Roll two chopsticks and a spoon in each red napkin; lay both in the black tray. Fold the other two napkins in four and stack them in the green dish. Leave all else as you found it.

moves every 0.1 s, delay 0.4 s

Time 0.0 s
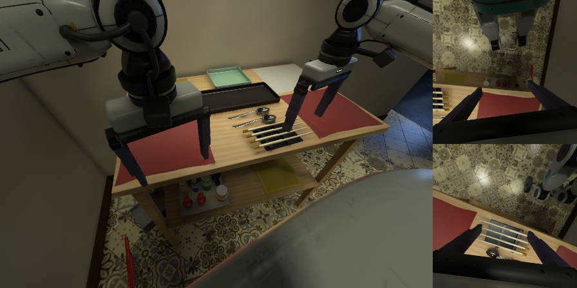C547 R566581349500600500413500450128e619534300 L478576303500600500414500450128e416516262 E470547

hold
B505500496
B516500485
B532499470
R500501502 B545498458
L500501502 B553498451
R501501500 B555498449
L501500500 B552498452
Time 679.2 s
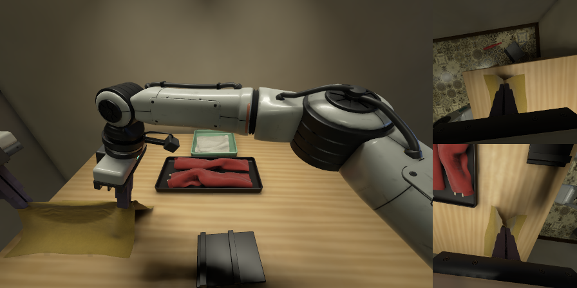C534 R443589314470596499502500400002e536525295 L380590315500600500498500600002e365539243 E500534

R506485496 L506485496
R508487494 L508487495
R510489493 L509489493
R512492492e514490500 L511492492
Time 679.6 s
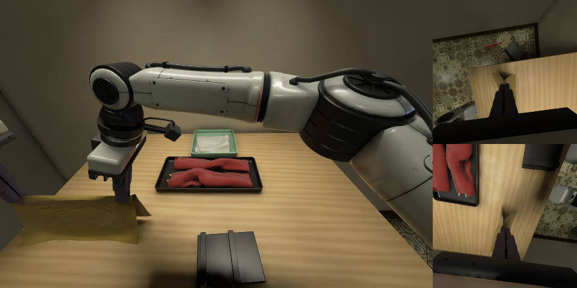C534 R446581312470596500502500400002e539521295 L382583313500600500498500600002e365538243 E500534

R513495491 L513495491
R514497490 L514497490
R515497489 L514497489
R515497489 L515497489
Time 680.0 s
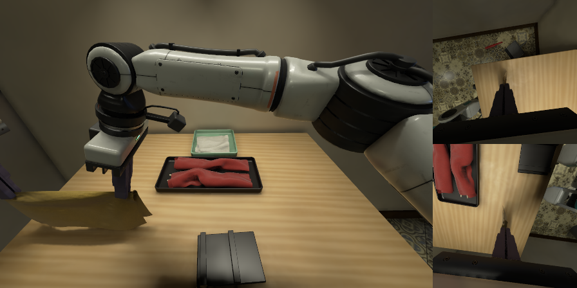C534 R449576310470595500502500400002e542518295 L385577311500600500498500600002e365537244 E500534

R515497490 L515497490
R515497490 L514497490
R515497489 L514497489
R515498489 L514498489
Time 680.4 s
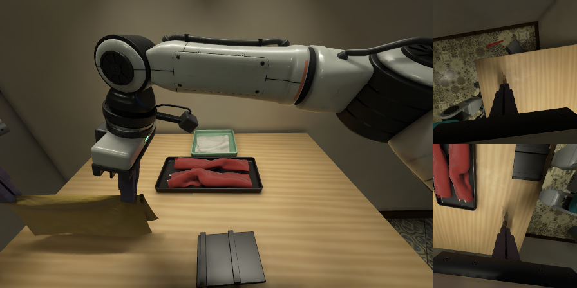C534 R456574305470595500502500400002e551515296 L392575306500600500498500600002e365537242 E500534

R515498489 L514498489
R514499489 L514499489
R513501488e512495498 L513501488
R513502487 L512502487
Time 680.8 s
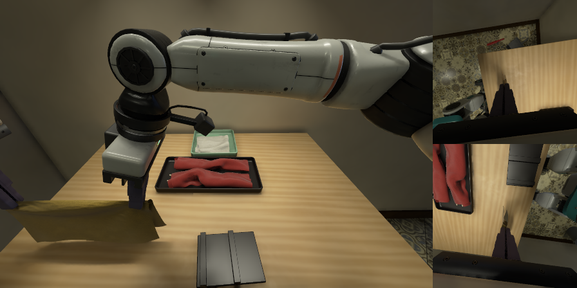C534 R462572301470595500502500400002e558513296 L399573301500600500498500600002e365536241 E500534

R513503487 L512503487
R512503487 L512503487
R510504488 L510504488
R508503491 L507503491
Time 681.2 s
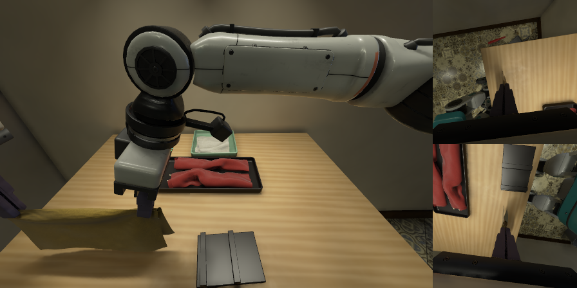C534 R468572296470596500502500400002e564512295 L405574296500600500498500600002e365536240 E500534

R505502495 L505502495
hold
R501500499
hold
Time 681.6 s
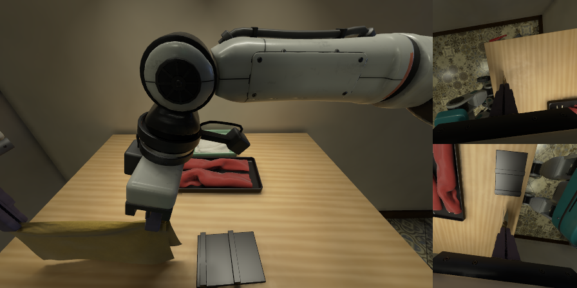C534 R473574291470595500502500400002e568512295 L409575291500600500498500600002e364537239 E500534

hold
hold
hold
hold
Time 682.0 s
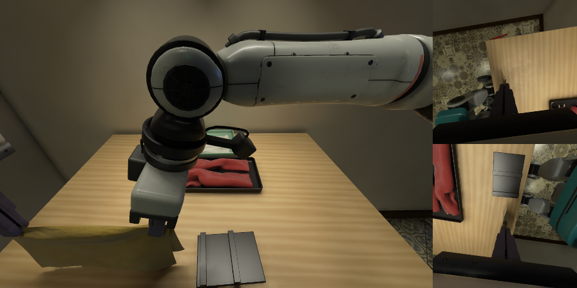C534 R474574289470596499502500400002e569512295 L410575290500600500498500600002e364537239 E500534

hold
hold
hold
hold
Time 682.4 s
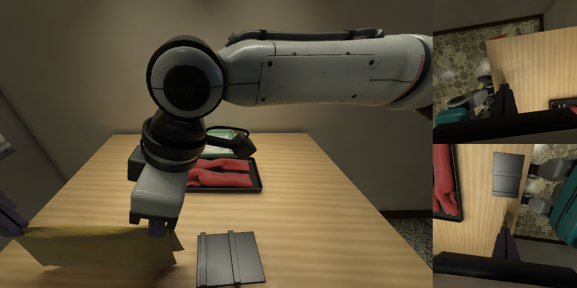C534 R474574289470596499502500400002e569512295 L410575290500600500498500600002e364537239 E500534

hold
hold
hold
hold
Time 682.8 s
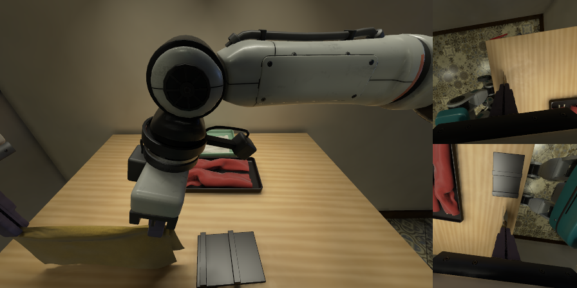C534 R474574289470596499502500400002e569512295 L410575290500600500498500600002e364537239 E500534

hold
hold
hold
hold
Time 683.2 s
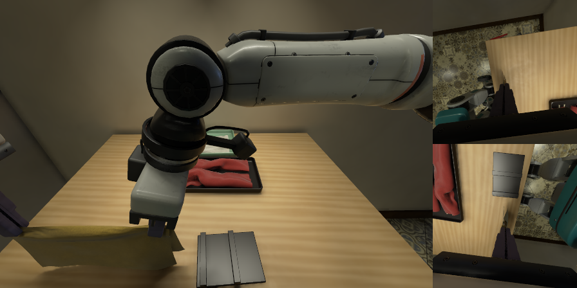C534 R474574289470596499502500400002e569512295 L410575290500600500498500600002e364537239 E500534

hold
R500502501 L500502500
R500505502 L500504501
R500508503 L500508503
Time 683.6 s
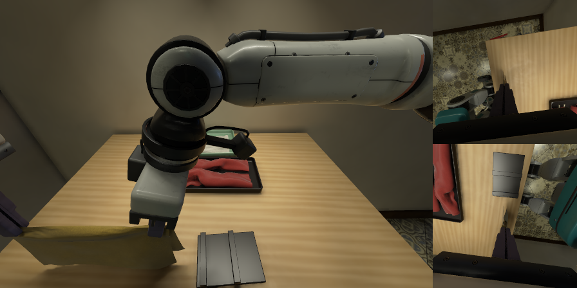C534 R474574289470596499502500400002e569512295 L410575290500600500498500600002e364537239 E500534

R500510504 L500510504
R500510506 L500510507
R500509509499500500500 L500508509
R500508511 L500507511499500500500
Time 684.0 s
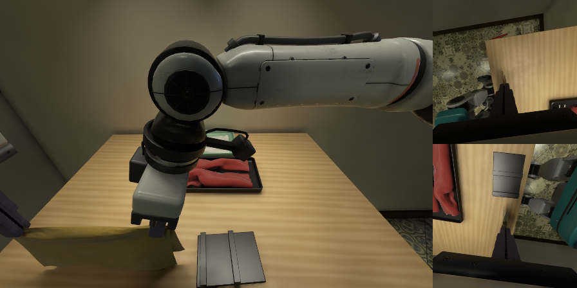C534 R474575290471596499502500400002e569512295 L410576290500600499498501600002e364537239 E500534

R500508512499500500500 L500507512
R500507512499500500500e499504501 L499507512499500501500e503496510
R500507512498500500500 L499507512498500501500
R500508511498500500500 L500507511498500500500
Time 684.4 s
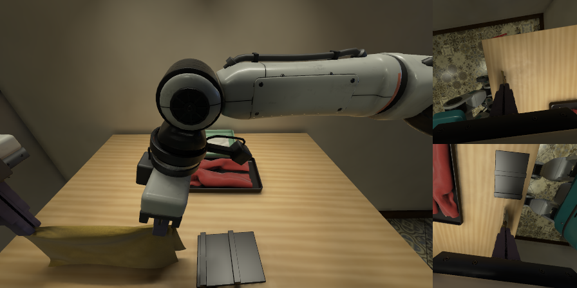C534 R474580294471596498502499400002e569516297 L410581294500600499498501600002e365538241 E500534

R500509511498500500500 L500510510498500500500
R500510510498500499500 L500510509498500500500
R500510509497500499500 L500509510498500500500
R500510509497500500500 L499509510498500500500
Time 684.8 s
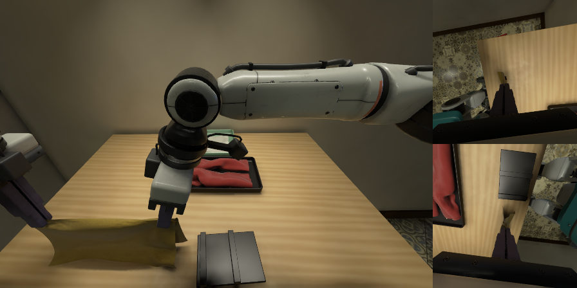C534 R474583299470595495502496400002e569519297 L410584299500600496498504600002e366536245 E500534

R500509509 L500509508497500500500
R500507507498501500500 L500507506
R500504504 L500504504
L500502502500500500500
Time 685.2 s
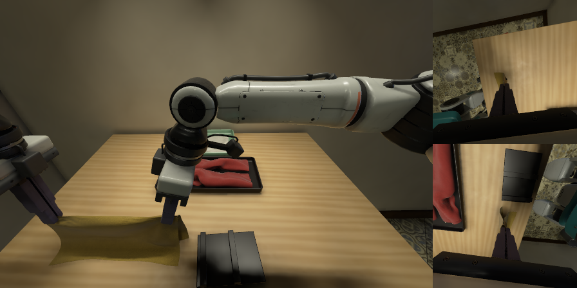C534 R474587303471595491503492400002e568523299 L410588304500600492498508600002e367537249 E500534

hold
hold
hold
R500498501 L499498501
